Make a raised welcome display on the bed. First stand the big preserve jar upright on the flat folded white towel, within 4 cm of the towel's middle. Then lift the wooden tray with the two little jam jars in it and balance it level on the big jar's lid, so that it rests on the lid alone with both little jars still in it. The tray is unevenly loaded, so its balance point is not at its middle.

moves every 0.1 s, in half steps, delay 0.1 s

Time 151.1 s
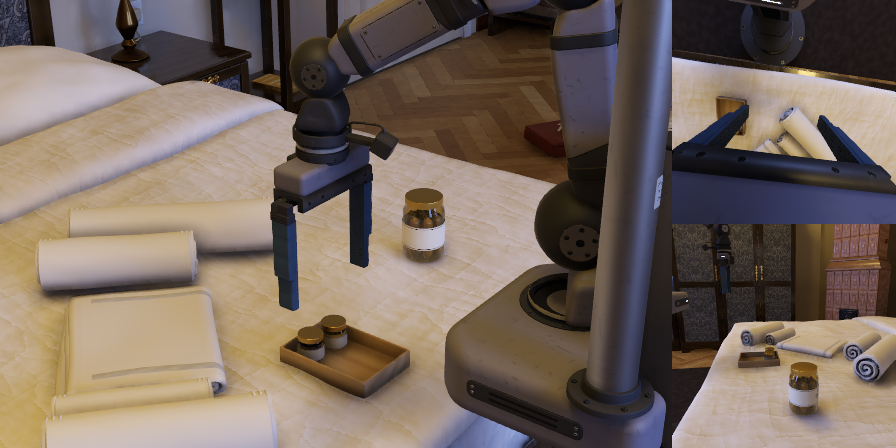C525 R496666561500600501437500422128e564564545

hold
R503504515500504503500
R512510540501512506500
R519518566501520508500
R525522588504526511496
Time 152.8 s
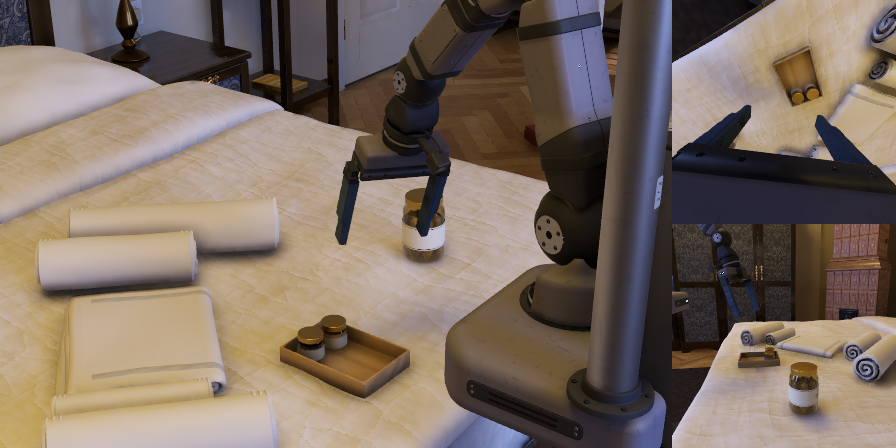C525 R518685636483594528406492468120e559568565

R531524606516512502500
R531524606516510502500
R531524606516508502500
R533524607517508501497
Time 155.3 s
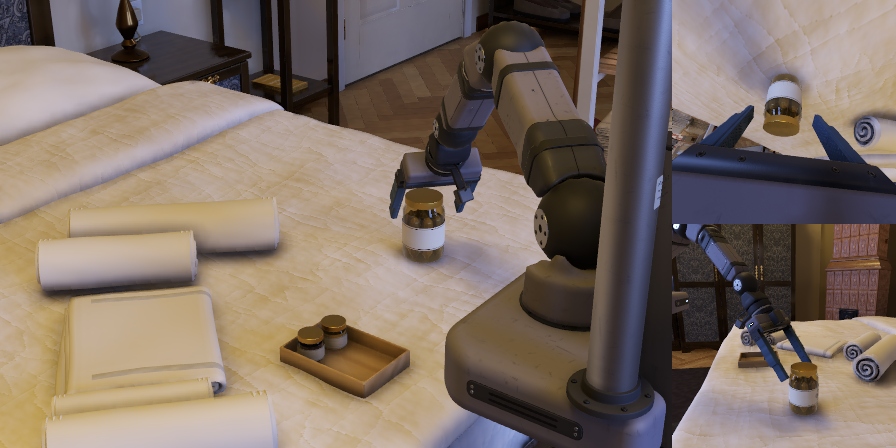C525 R539716715489579560402500482110e558613613

R493554535
R495540526
R496526518
R497518513
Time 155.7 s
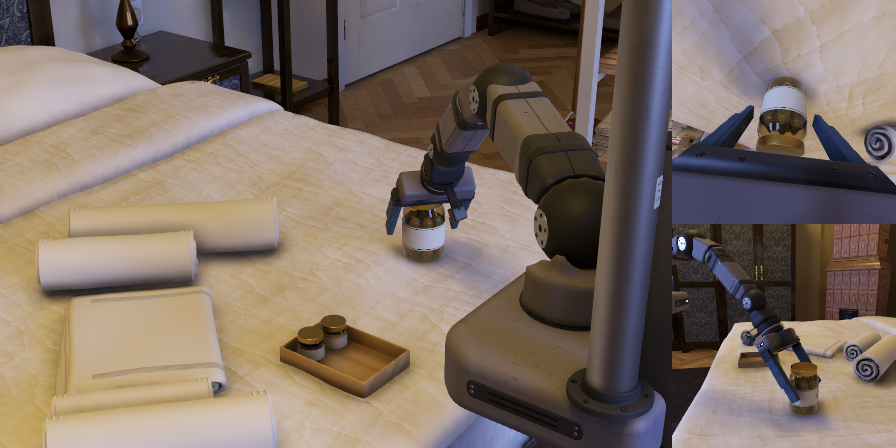C525 R538725721489579560402500482110e558627616

R498510509
hold
hold
R501500498500500500460
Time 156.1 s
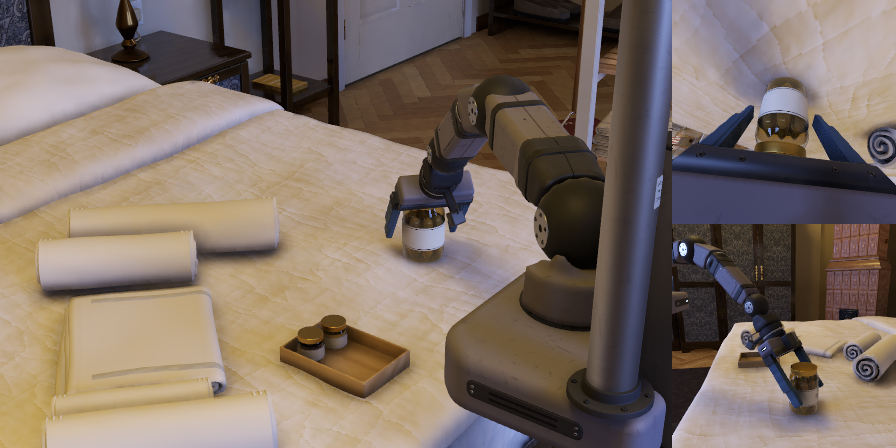C525 R538727723489579561402500482110e558629617

R500500500500500500460
R500500500500500500460
R500500500500500500490
R500500500500500500490
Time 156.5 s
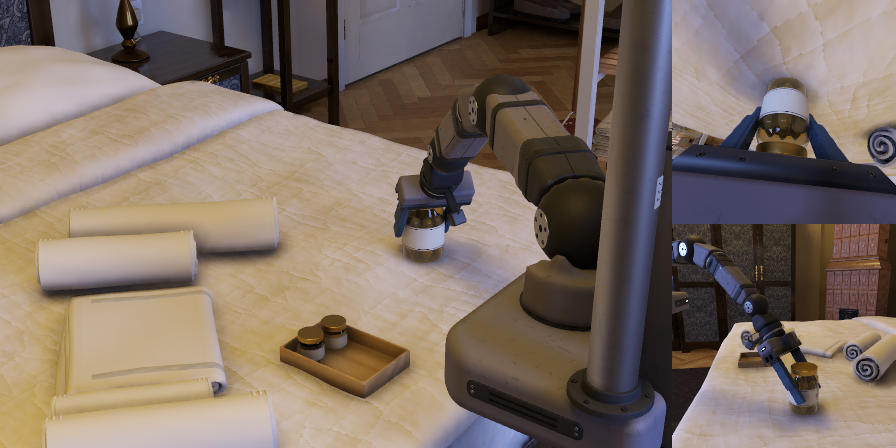C525 R538727723489579560402500482077e558629617

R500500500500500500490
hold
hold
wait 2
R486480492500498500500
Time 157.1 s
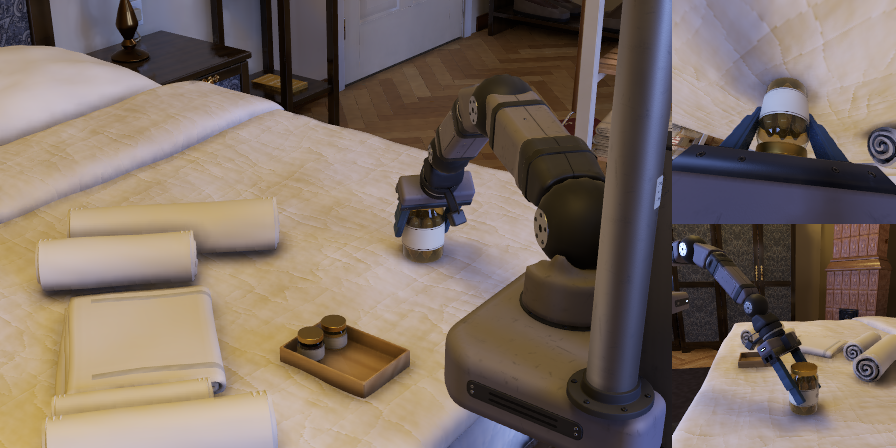C525 R538727723489579560402500482077e558629617

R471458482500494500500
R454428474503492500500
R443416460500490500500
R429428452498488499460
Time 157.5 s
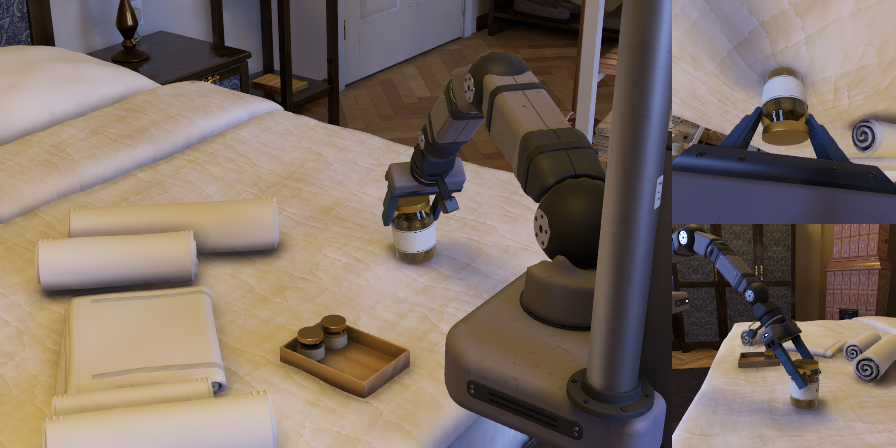C525 R529714717485578560403500477081e555615613

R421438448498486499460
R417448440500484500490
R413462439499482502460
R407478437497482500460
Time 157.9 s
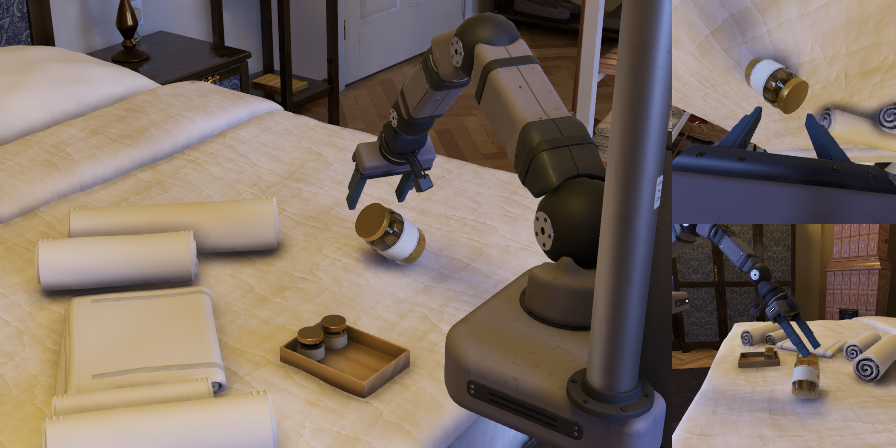C525 R512703705479578558406500465081e548602605

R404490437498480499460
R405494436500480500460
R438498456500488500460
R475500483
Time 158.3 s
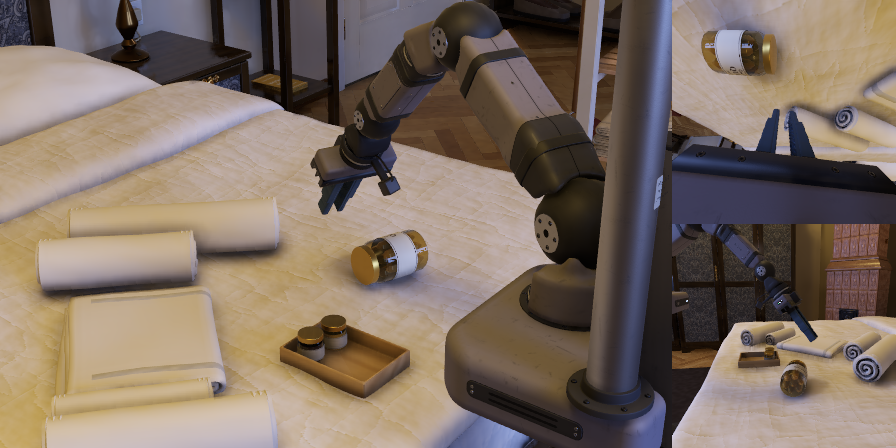C525 R494701692472579555411501454000e542599600

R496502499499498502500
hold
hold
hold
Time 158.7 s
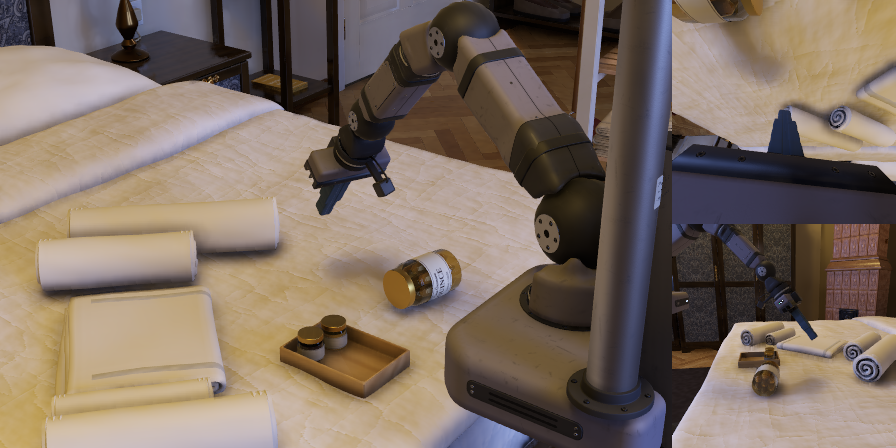C525 R493701692471579554412500453000e542599600

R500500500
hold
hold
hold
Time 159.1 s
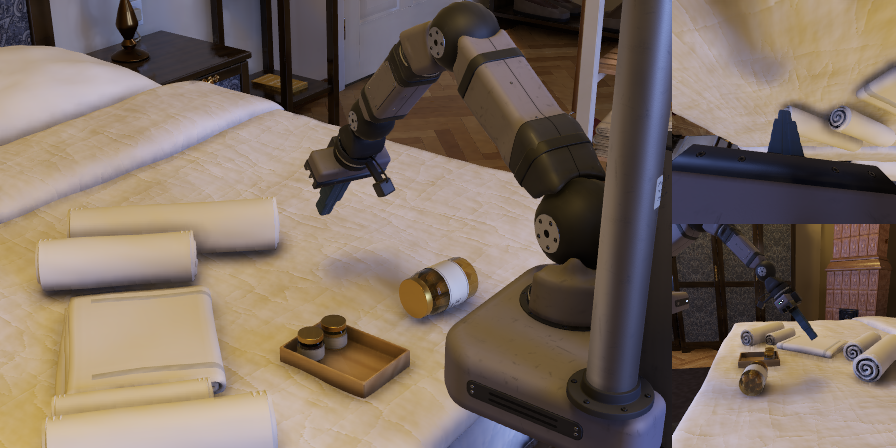C525 R493701692471579554412500453000e542599600

hold
R509502495498508506540
R517504488497516513540
R528506481499524517540
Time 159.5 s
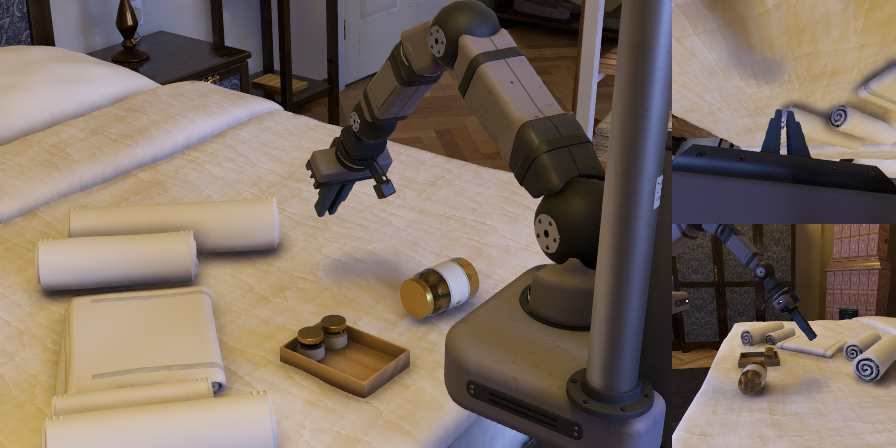C525 R495702691471578555409495459039e543598600

R532508479498528519540
R533508480499528514540
R530506485500526510531
R530506485501524506500
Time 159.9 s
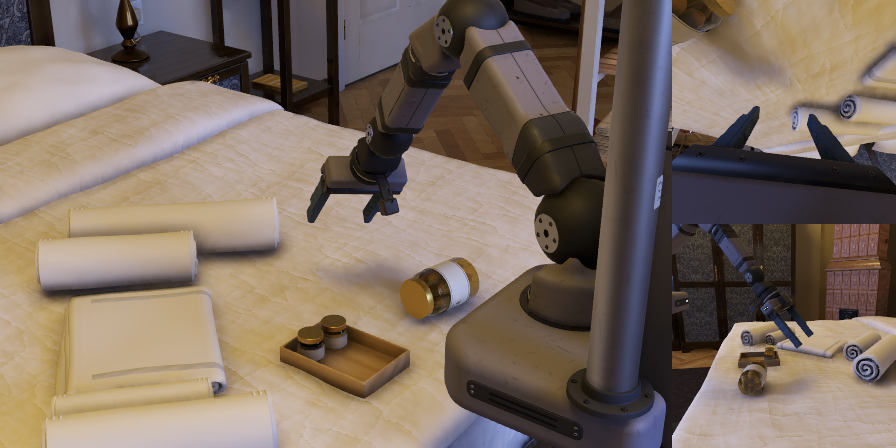C525 R502703687473575560404484478110e544594598

R533508480502528504500
R541510477502534504500
R545512475503538500500
R548512474504538498500
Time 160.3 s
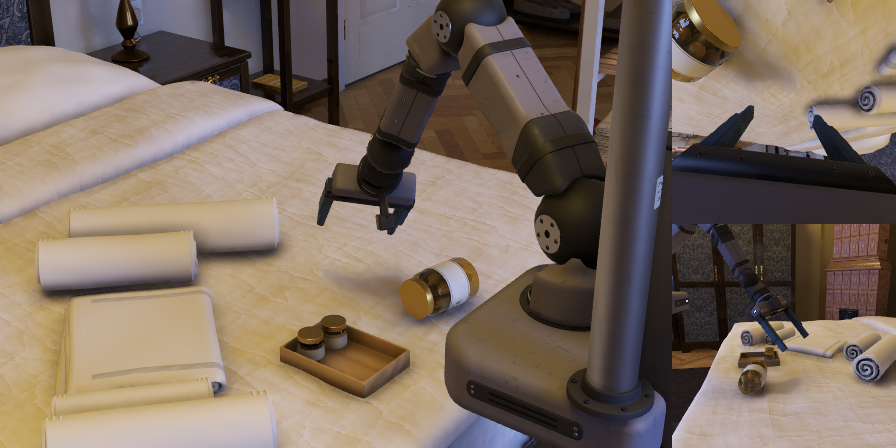C525 R510705682487573567402482501110e542592595

R549512473504538495500
R549510473502540491500
R547512473501538488500
R544512473501538488500
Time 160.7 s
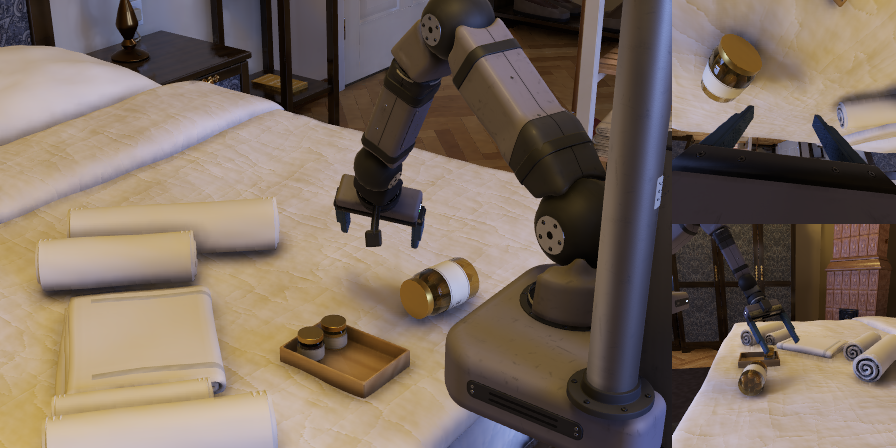C525 R521708676513572568406488531110e537593593

R545512472499538489500
R542510472497538490500
R539510473495538493500
R539508473495538493500
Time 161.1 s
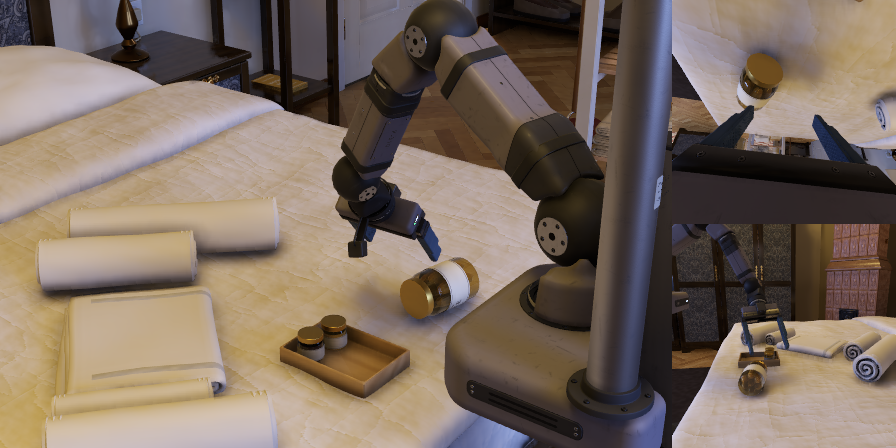C525 R529710671534572561416493554110e533597593

R537508473494538495500
R533510475491536498500
R526508480491530498500
R517506485493520499500
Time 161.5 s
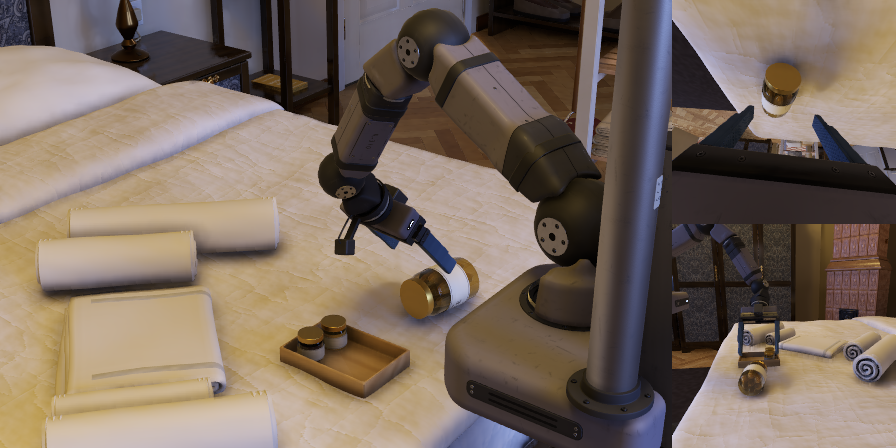C525 R537711665549574546432499574110e531600594

R506502492497510500500
R502500497500504500500
hold
hold
R508520506
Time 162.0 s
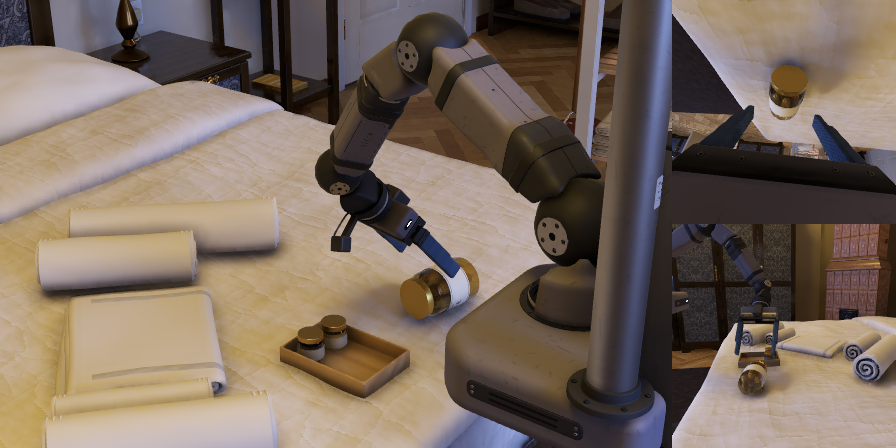C525 R537712664552574543436500577110e531601595

R517540514
R527558521
R529566525
R527566524
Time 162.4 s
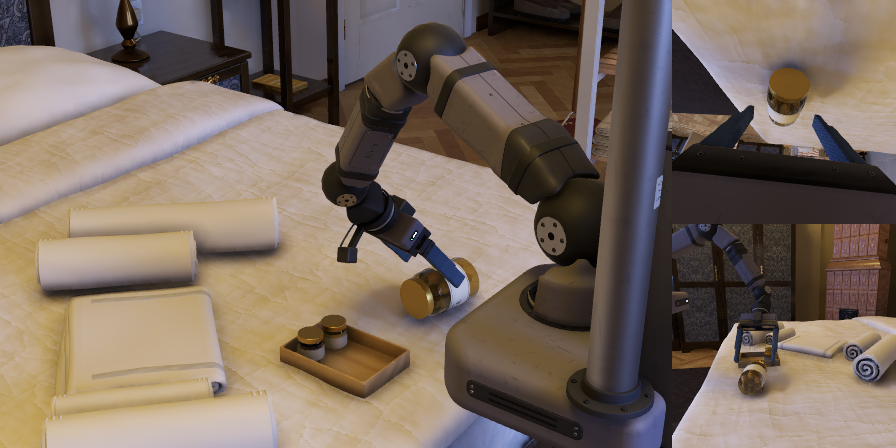C525 R542721668552574543436500577110e532609600

R524556519
R517542514
R513528510
hold
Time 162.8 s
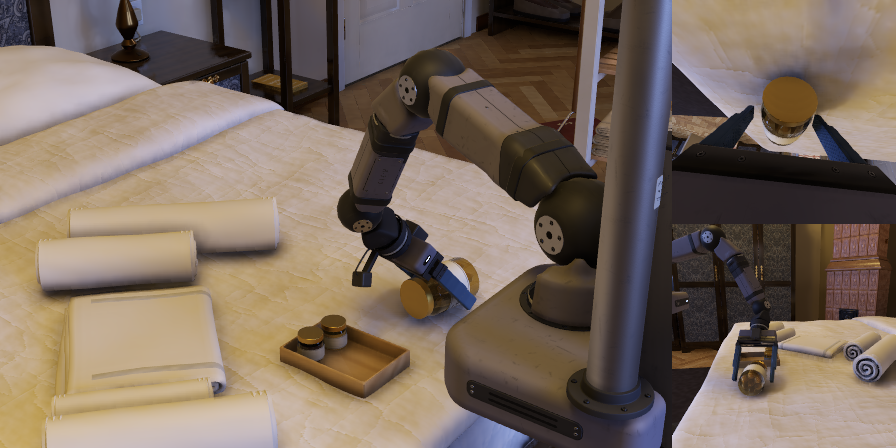C525 R546732671552574543436500577110e533617604

R502502501
hold
R500500500500502500460
R500500500500502500460
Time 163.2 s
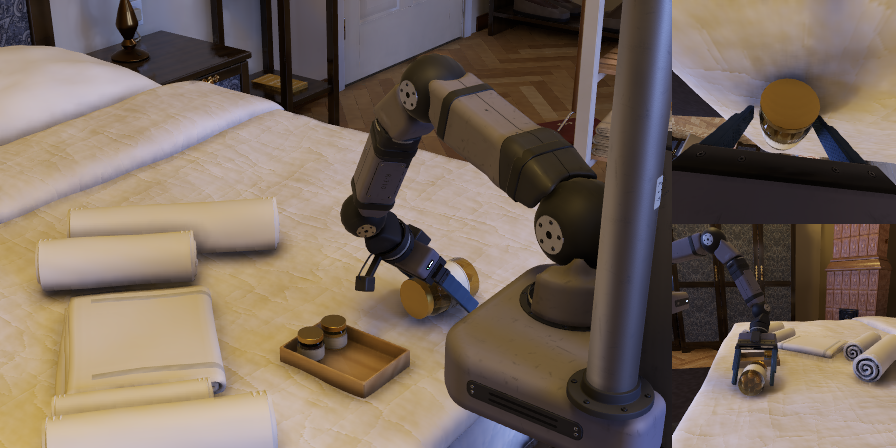C525 R547733672552574543436500577105e533618605

R500500500500500500460
R501502498500500500490
R501502498500500500490
R501502498498500499490
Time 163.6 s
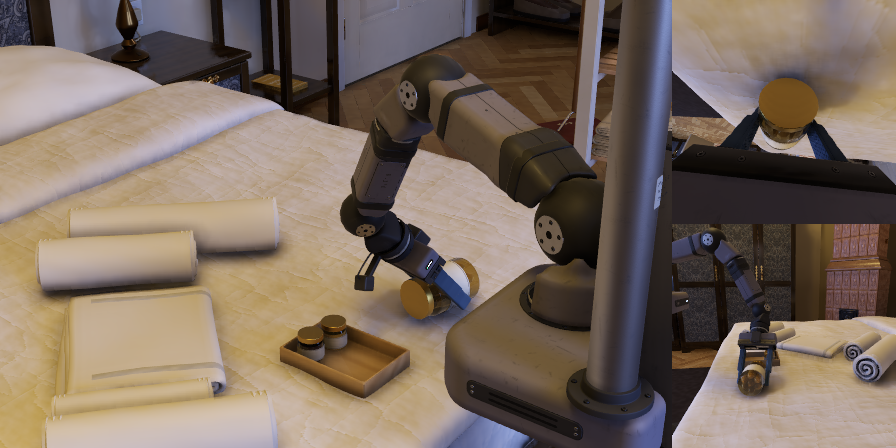C525 R547733672552574543437499577076e533618605

hold
hold
hold
hold
R501476498
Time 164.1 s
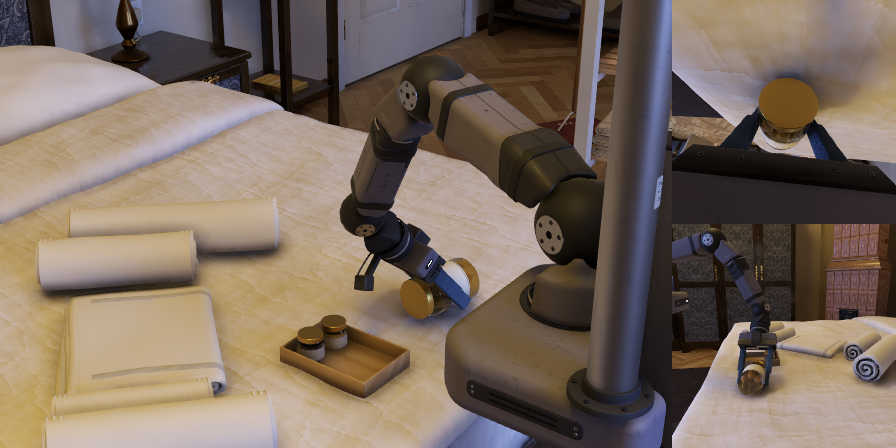C525 R546733672552574543437500577076e533618605

R500450500
R498414503502500501500
R497392500
R496384502505502504500
